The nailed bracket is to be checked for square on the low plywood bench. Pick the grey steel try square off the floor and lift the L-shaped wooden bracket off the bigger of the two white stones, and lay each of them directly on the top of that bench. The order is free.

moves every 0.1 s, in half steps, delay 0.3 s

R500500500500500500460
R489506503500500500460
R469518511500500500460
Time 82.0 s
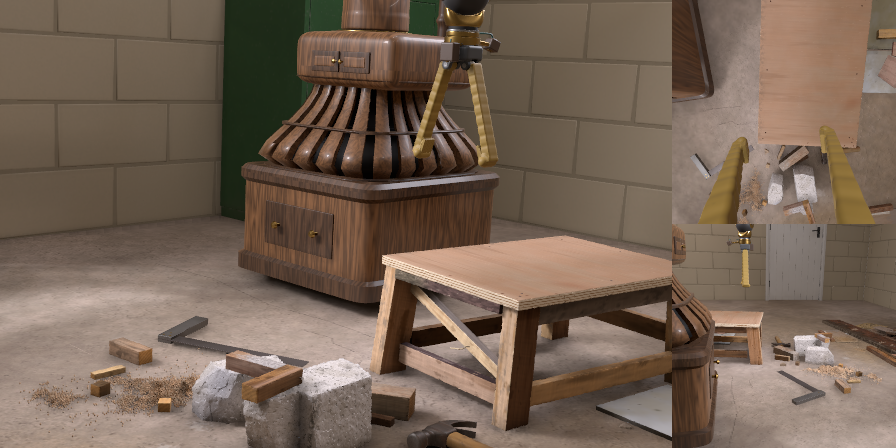C511 R558547695500600500571500429140

R449532520
R429542528500498500460
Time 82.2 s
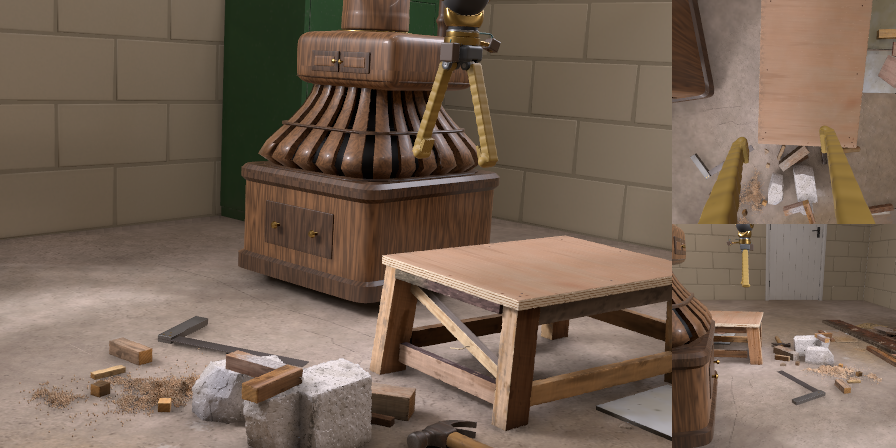C511 R557548695500600500571500429140

R418550531500496500460
R412550530499494502462
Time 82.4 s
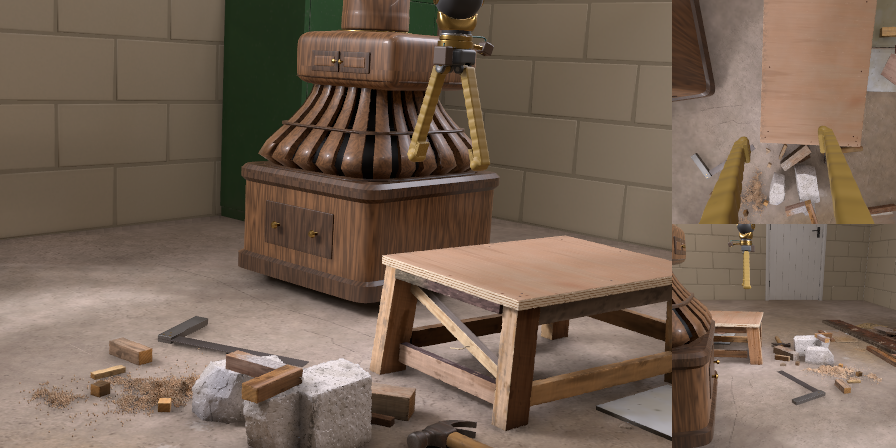C511 R550552698500600500571500429122

R411552532499492502500
R411552532500492500500
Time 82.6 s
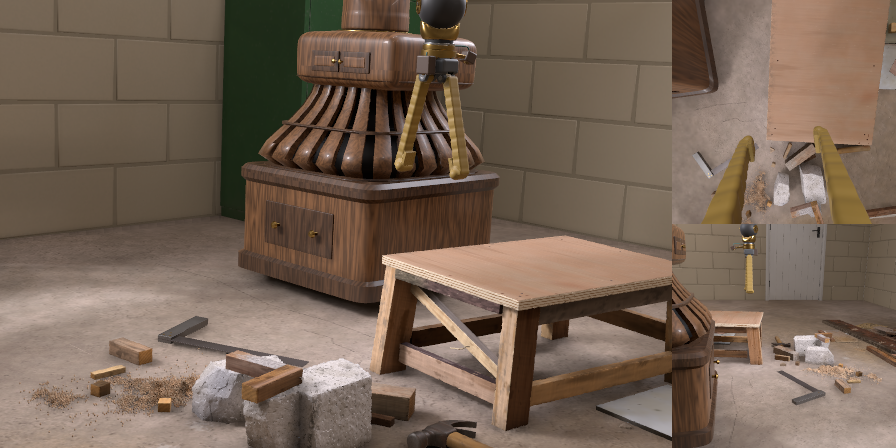C511 R540558701501600500572500431104

R411550532500492500500
R412550530500492500500
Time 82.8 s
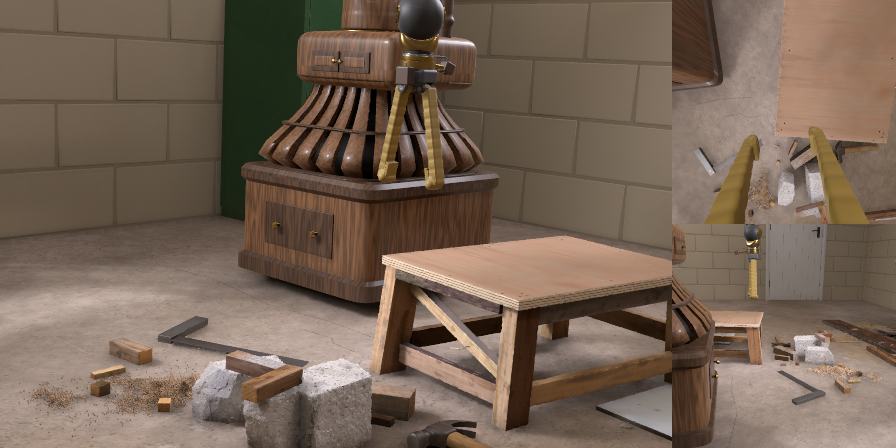C511 R530564705500600500574500433086

R413552529500490500500
R413552529500490500500
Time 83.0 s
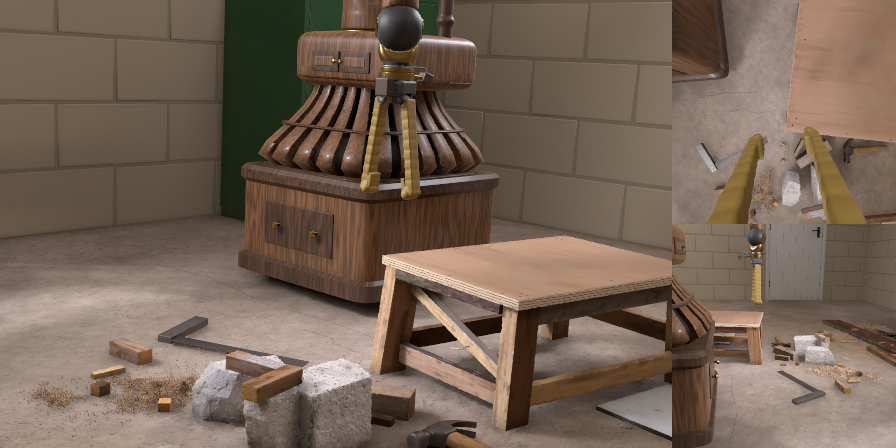C511 R523568707500600500576500435080

R410550530500490500500
R410550530499490502500
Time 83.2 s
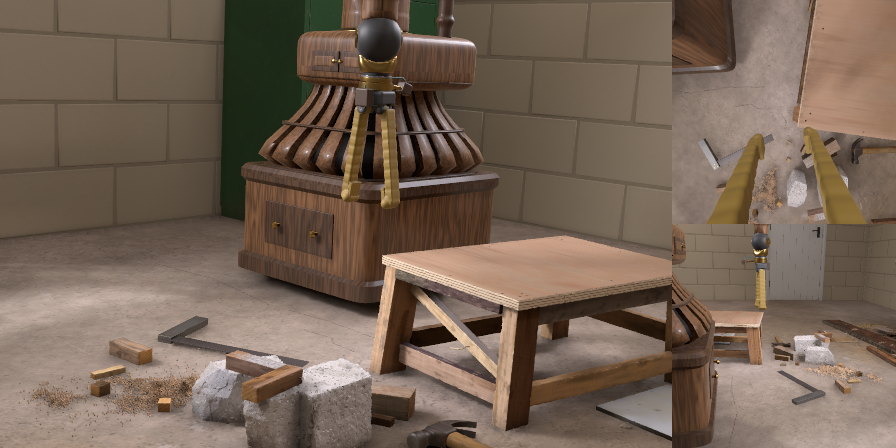C511 R511575712501600500579499438080

R412552530499490502500
R412552530499492502500
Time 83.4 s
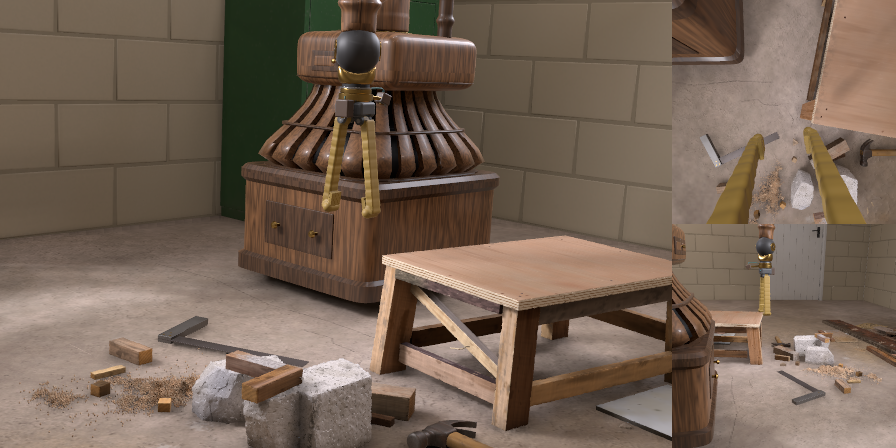C511 R504580714501600500580499440080

R413552531501492503500
R413552531501490503500
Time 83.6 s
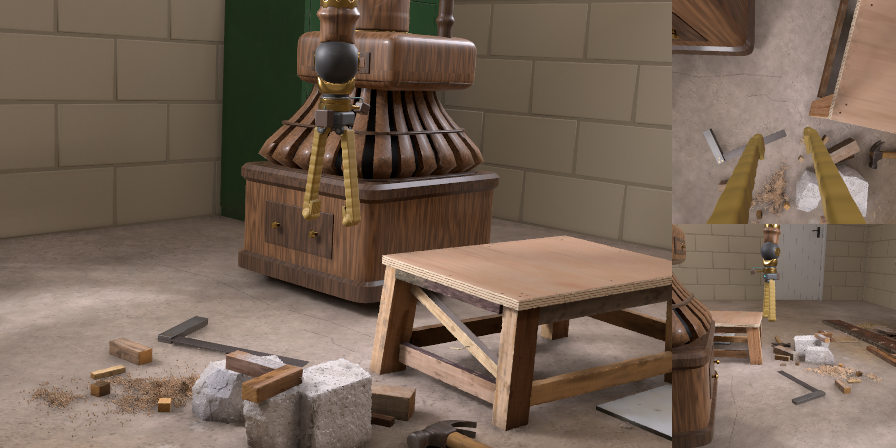C511 R494585717501600500582499443080

R412554530499490502500
R412554530499492502500
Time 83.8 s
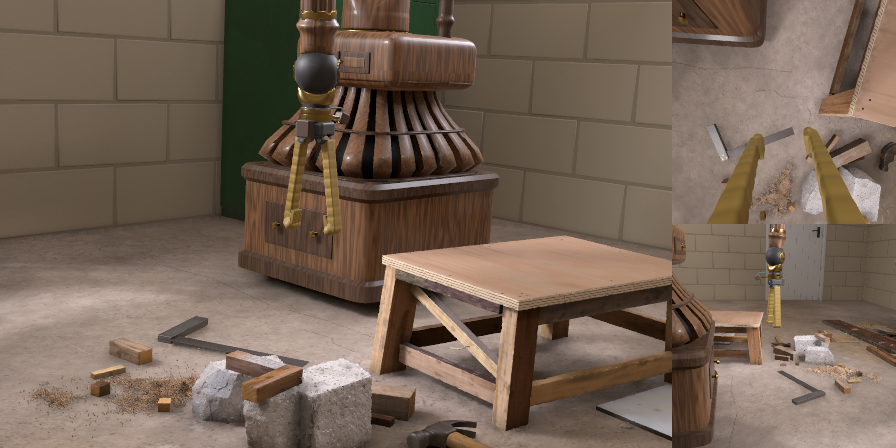C511 R484591721501600500584499446080

R413552531499492502500
R413554531499490502500
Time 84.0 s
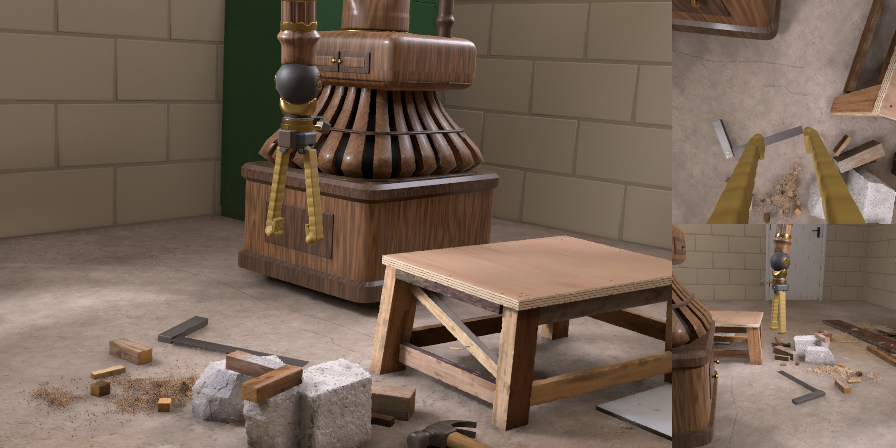C511 R472599725501600500587499450080

R413554529499490502500
R413554531499492502500
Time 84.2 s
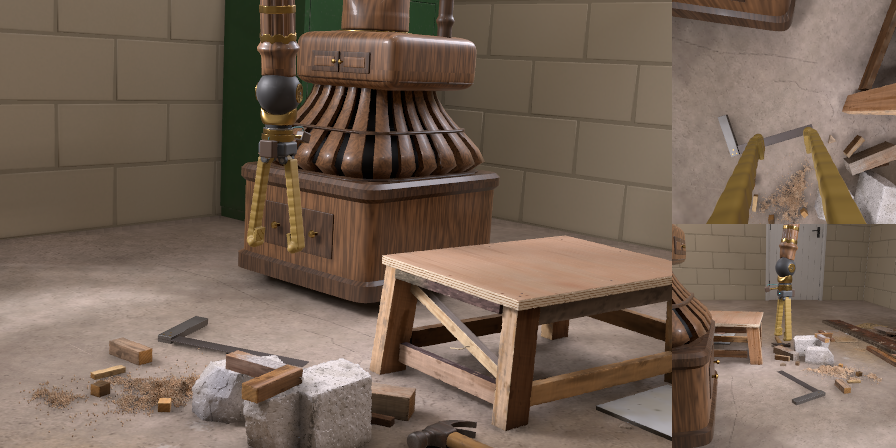C511 R462605729501600500588499453080

R414554530498492504500
R416556531501492503500
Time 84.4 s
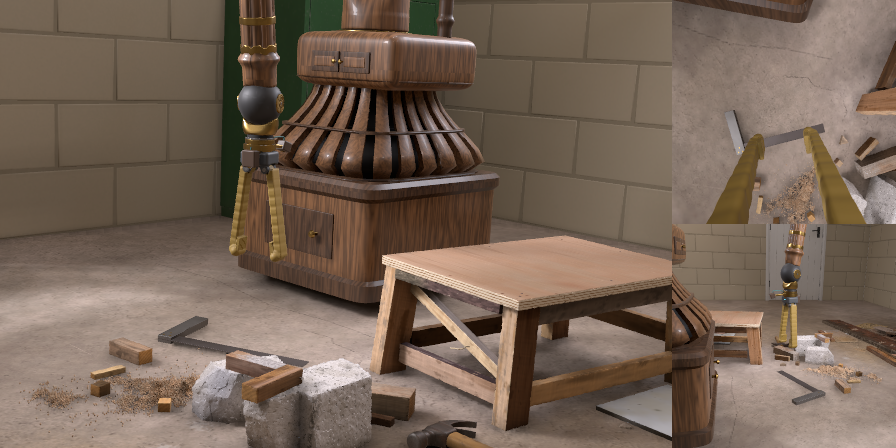C511 R455610731501600500590499456080

R414558530501492503500
R414558530499492502500
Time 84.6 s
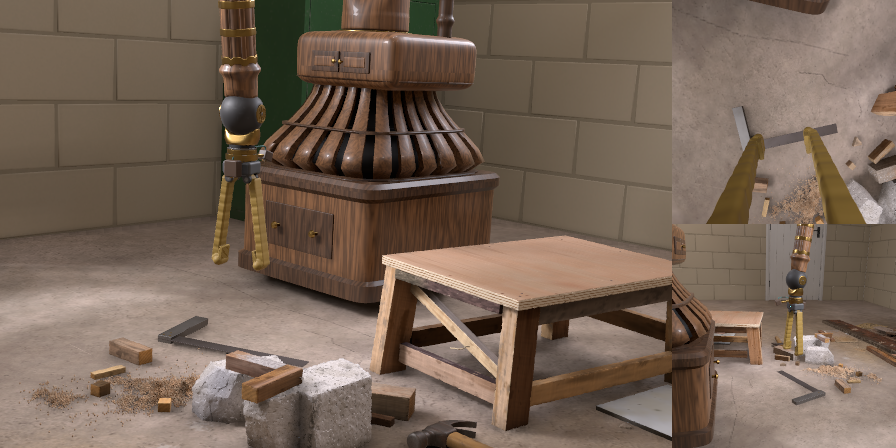C511 R443617735501600500591499459080

R420558528
R425558526498498504500
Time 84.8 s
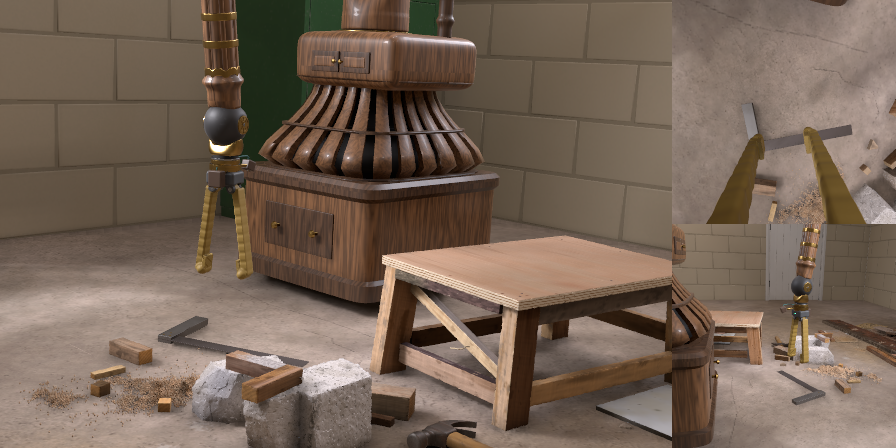C511 R433624739501600501593499462080

R441554521498498504500
R459542513
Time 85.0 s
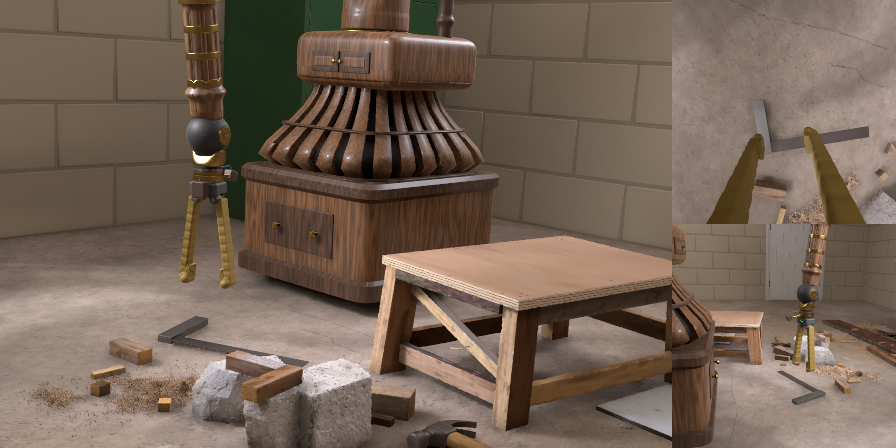C511 R427628741501600500593499463080

R478526507
R493510501
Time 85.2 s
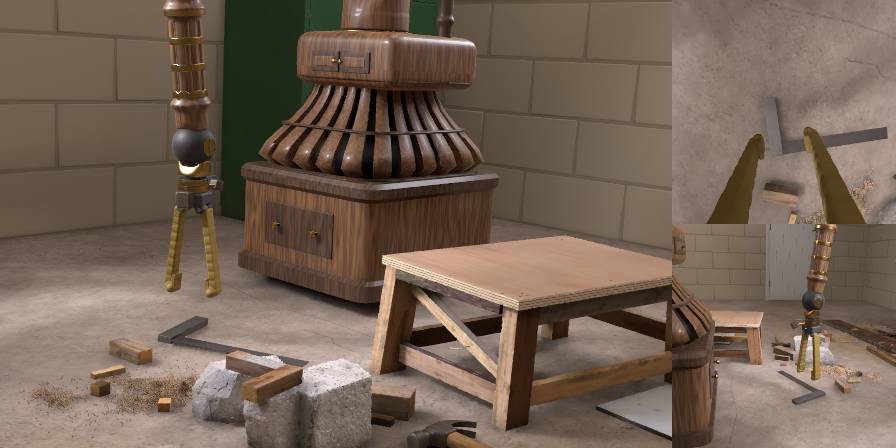C511 R419636744501600500593499464080

hold
hold
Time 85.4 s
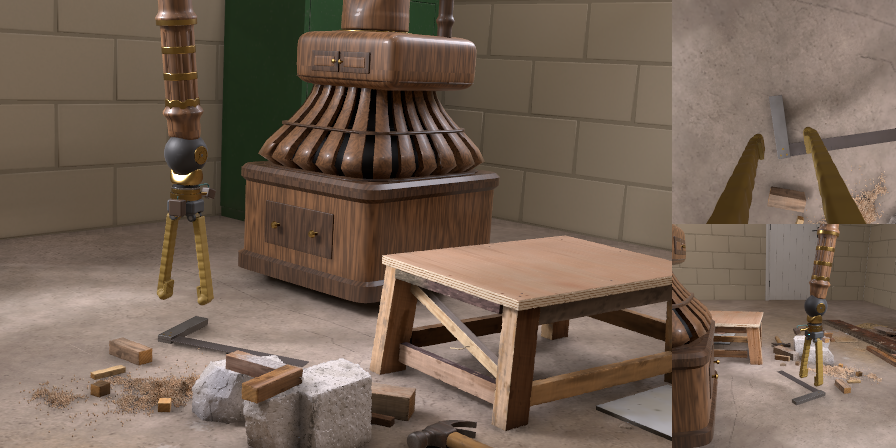C511 R417638744501600500593499464080

R500502500500500500478
R497516501
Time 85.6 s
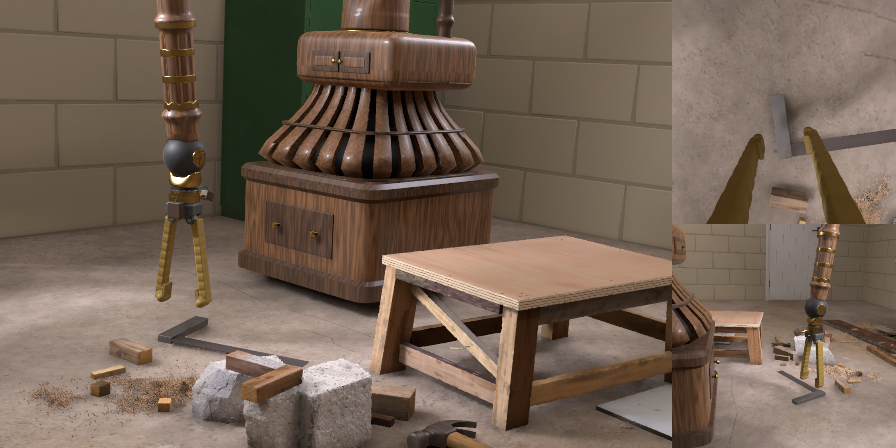C511 R417638744500600500593500464080

R495532502
R496548500
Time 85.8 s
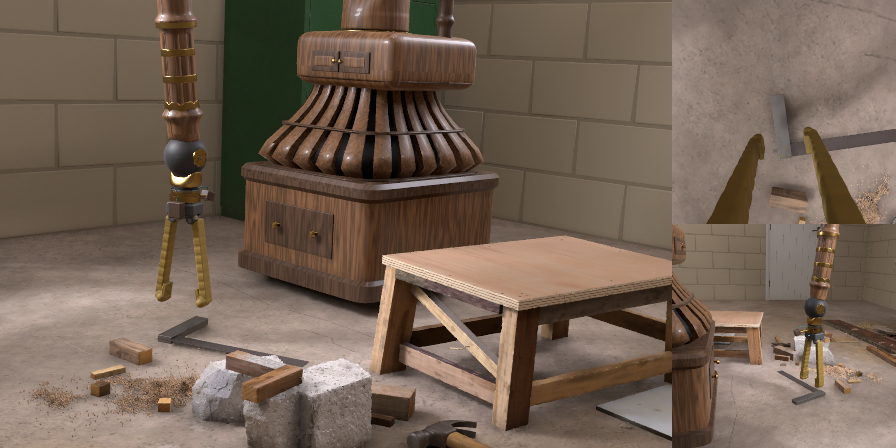C511 R417639744500600500593500464080

R496556498
R497552501
